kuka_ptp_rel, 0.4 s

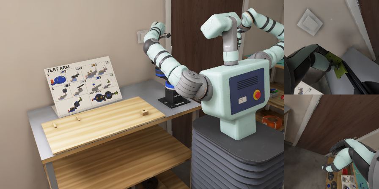R joints 152 117 -92 134 -132 133 -162, 339 -361 321, 0 1 -100, 91 -42 0, 44, tips 12 11 104, 18 68 106, 3 68 105. L joints 121 34 -87 54 113 -83 69, 682 39 263, -1 0 -100, -100 6 1, 0, tips 13 -31 104, 21 -43 106, 6 -43 105. Torso joints 193. Base. Camera -696 898 692, 80 -44 -41, -50 -86 -5

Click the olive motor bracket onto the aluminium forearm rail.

R: PTP_REL {A1 -0.03, A2 0.08, A3 -0.05, A4 -0.03, A5 0.00, A6 -0.09, A7 -0.04}
L: PTP_REL {A1 -0.30, A2 -2.87, A3 0.01, A4 -4.17, A5 0.05, A6 -0.27, A7 -0.27}
L: SET_thumb({thumb_x 1.2, thumb_y -0.9, thumb_z 0.4})
